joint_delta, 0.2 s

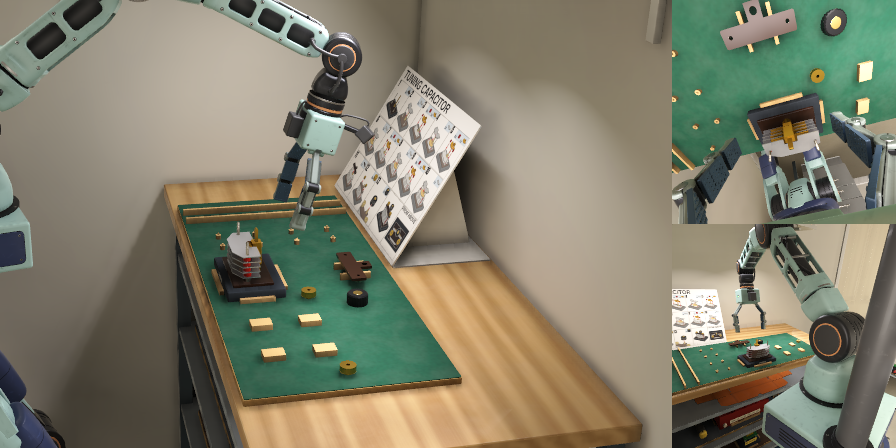R joints 7 46 -20 73 11 81 -14, 520 -176 141, -29 6 -96, -22 -98 0, 121. Torso joints 378. Base. Camera -244 -1776 851, 44 81 -38, 89 -46 3

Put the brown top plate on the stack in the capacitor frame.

R513533510446518456502500
